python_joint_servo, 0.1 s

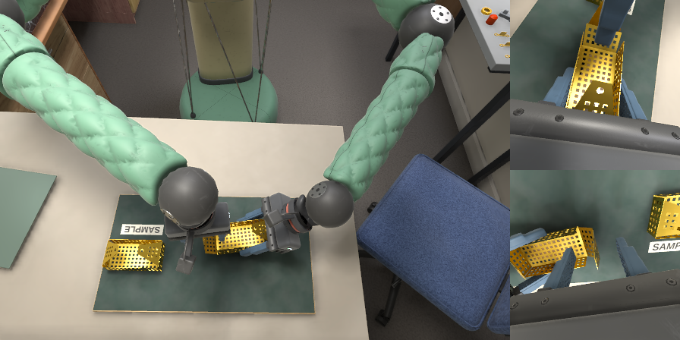R joints 90 27 -97 73 -88 83 -133, 951 -119 74, 0 0 -100, -1 -100 0, 60. L joints 76 26 -84 70 121 -54 118, 949 -35 39, 0 -77 -64, -100 0 0, 58. Torso joints 566. Camera 1158 -60 723, -47 9 -88, 14 99 3
right.servo_j([1.575, 0.467, -1.697, 1.281, -1.542, 1.446, -2.323])
right.gripper.move(0.060)
left.servo_j([1.324, 0.453, -1.474, 1.230, 2.109, -0.935, 2.052])
left.gripper.move(0.058)
torso.move(0.566)

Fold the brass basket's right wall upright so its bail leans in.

right.servo_j([1.527, 0.514, -1.628, 1.296, -1.451, 1.335, -2.374])
left.servo_j([1.326, 0.453, -1.474, 1.230, 2.109, -0.937, 2.053])
left.gripper.move(0.056)
torso.move(0.564)
